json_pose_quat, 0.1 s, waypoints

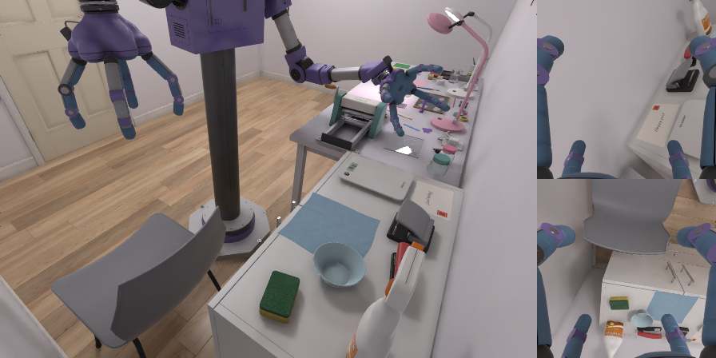R 502 -561 1131, 11 -2 -99, 39 92 3, 169, tips 0 -95 179, 93 0 179, 0 93 179, -94 0 179. L 782 228 1046, 83 -55 -7, -53 -83 17, 195, tips 0 110 179, 110 0 179, 0 -110 179, -110 0 179. Camera 1094 -735 1388, -57 56 -60, 68 73 4
{"right": {"position": [0.502, -0.561, 1.131], "rotation": [0.055, 0.199, 0.978, 0.003], "gripper": 0.169, "thumb": [0.000, -0.095, 0.179], "index": [0.093, 0.000, 0.179], "middle": [0.000, 0.093, 0.179], "ring": [-0.094, 0.000, 0.179]}, "left": {"position": [0.782, 0.228, 1.046], "rotation": [0.251, 0.716, -0.150, 0.634], "gripper": 0.195, "thumb": [0.000, 0.110, 0.179], "index": [0.110, 0.000, 0.179], "middle": [0.000, -0.110, 0.179], "ring": [-0.110, 0.000, 0.179]}}

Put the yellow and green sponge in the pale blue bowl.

{"right": {"position": [0.511, -0.559, 1.120], "rotation": [0.094, 0.181, 0.979, 0.001], "gripper": 0.154, "thumb": [0.000, -0.090, 0.179], "index": [0.081, 0.000, 0.179], "middle": [0.000, 0.081, 0.179], "ring": [-0.082, 0.000, 0.179]}}
